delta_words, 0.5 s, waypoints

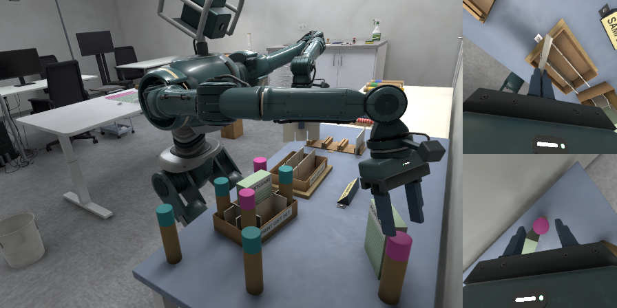R 273 340 416, 15 94 -30, -91 0 -42, 59. L 226 360 1014, 1 100 1, -6 1 -100, 2. Base. Camera 527, -3 41 91, 100 8 0

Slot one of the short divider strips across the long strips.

R right 0 L left 58 down 13 near 133 cw 31 close 2 B500500500
